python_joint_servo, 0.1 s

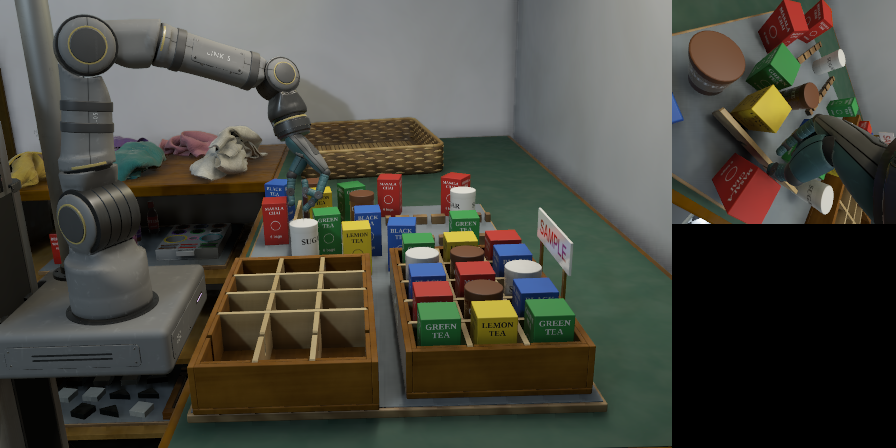R joints 31 -6 57 113 -19 64 32, 374 105 81, -37 -27 -89, 93 -12 -35, 7, tips 13 26 104, 13 53 106, 6 37 63. Torso joints 381. Base. Camera 476 -1046 415, -3 95 -31, 100 2 -4
arm.servo_j([0.545, -0.100, 0.995, 1.977, -0.330, 1.116, 0.555])
arm.gripper.move(0.007)
arm.move_thumb(0.013, 0.026, 0.104)
arm.move_index(0.013, 0.053, 0.106)
arm.move_middle(0.006, 0.037, 0.063)
torso.move(0.381)
base.move(0.000, 0.000, 0.000)

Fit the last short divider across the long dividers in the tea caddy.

arm.servo_j([0.545, -0.100, 0.996, 1.985, -0.332, 1.109, 0.560])
arm.move_middle(0.005, 0.037, 0.064)
